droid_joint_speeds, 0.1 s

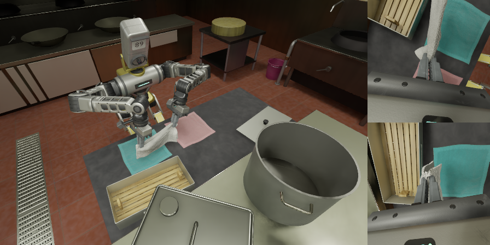R joints 122 34 -108 83 -75 100 -52, 498 -228 221, 5 -20 -98, -99 -10 -3, 5. L joints 105 18 -84 80 -71 81 -20, 479 -30 221, 6 -38 -92, -100 -9 -3, 4. Torso joints 225. Base. Camera 1075 -394 892, -59 42 -69, 59 80 -1

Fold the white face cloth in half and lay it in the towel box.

[0.00, 0.01, 0.00, 0.01, 0.00, 0.00, 0.00, 1.00, 0.01, 0.00, 0.00, -0.02, 0.00, 0.01, -0.02, 1.00, 0.000, -0.026, 0.005, -0.38]
